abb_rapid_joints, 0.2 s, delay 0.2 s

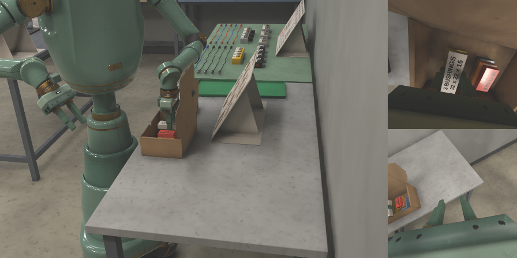R joints -2 67 -21 128 53 -54 42, 406 -289 226, 62 28 -74, 39 -92 -2, 36. L joints 31 29 -68 102 70 -104 135, 323 118 54, 0 -2 -100, 63 -78 1, 35. Torso joints 468. Base. Camera 1603 -739 805, -71 54 -45, 62 78 -4
T_ROB_R: MoveAbsJ [-1.9,67.1,-21.0,128.1,53.5,-53.5,41.8], vmax, fine, tool0;
T_ROB_R: g_MoveTo 36.2;
T_ROB_L: MoveAbsJ [30.5,28.9,-68.0,101.7,69.8,-103.8,134.6], vmax, fine, tool0;
T_ROB_L: g_MoveTo 34.5;
Set_torso [468.3];
Set_base [0.0,0.0,0.0];

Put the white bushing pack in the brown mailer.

T_ROB_R: MoveAbsJ [-2.0,67.1,-21.0,128.1,53.5,-53.5,41.8], vmax, fine, tool0;
T_ROB_L: MoveAbsJ [29.4,28.5,-68.1,99.3,67.0,-100.5,132.2], vmax, fine, tool0;
T_ROB_L: g_MoveTo 20.1;
Set_base [-0.1,0.2,0.0];
